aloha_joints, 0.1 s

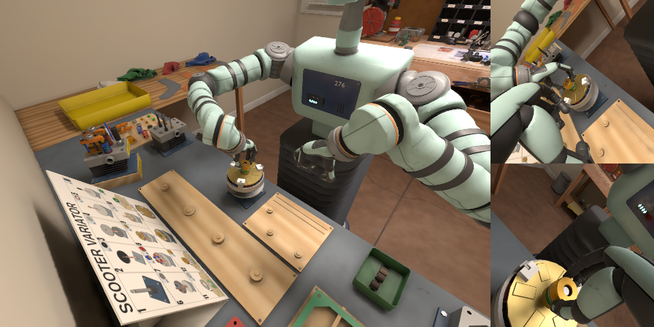R joints 86 36 -67 87 -115 139 16, 417 -79 132, 1 -1 -100, -100 -7 -1, 27, tips 14 20 104, 20 59 105, 5 59 105. L joints 60 57 -24 118 135 -104 11, 406 134 220, 0 0 -100, 0 100 0, 28, tips 13 -11 91, 13 -68 92, 5 -37 62. Torso joints 230. Base. Camera 770 292 580, -52 -54 -66, -70 71 -4
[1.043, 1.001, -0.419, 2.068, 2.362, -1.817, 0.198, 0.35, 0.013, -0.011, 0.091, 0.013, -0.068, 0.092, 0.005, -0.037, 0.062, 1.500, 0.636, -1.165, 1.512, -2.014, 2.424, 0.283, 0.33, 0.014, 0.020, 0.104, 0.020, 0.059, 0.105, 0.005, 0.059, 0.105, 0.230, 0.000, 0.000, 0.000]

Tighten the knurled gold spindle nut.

[1.042, 1.004, -0.417, 2.072, 2.364, -1.817, 0.199, 0.35, 0.013, -0.011, 0.091, 0.013, -0.068, 0.092, 0.005, -0.036, 0.062, 1.267, 0.657, -0.854, 1.607, -2.048, 2.303, 0.822, 0.15, 0.014, 0.039, 0.098, 0.019, 0.051, 0.103, 0.005, 0.050, 0.102, 0.230, 0.000, 0.000, 0.000]
